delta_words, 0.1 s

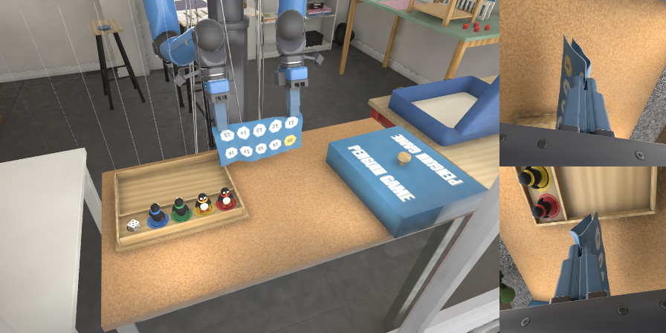R -77 467 737, 10 96 -27, -30 29 91, 2. L 121 463 802, 9 96 -28, 30 -29 -91, 2. Base. Camera 655, 0 64 77, 100 0 0

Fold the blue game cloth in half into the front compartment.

R left 48 near 4 tipaway 0 close 2 L left 49 near 5 tipaway 0 close 2 B500500500
